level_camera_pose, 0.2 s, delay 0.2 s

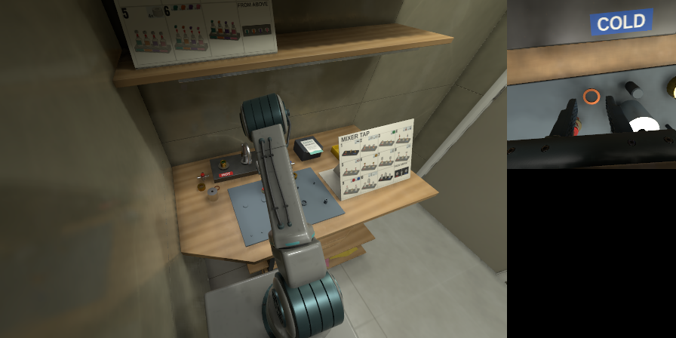R 70 729 635, 0 100 0, 96 0 29, 40. Base. Head -17 46. Camera 772, 0 72 70, 100 0 0
R518682409500600500596500529040 B500500500 E500500

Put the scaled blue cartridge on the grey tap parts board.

R520669413500600500596500529037
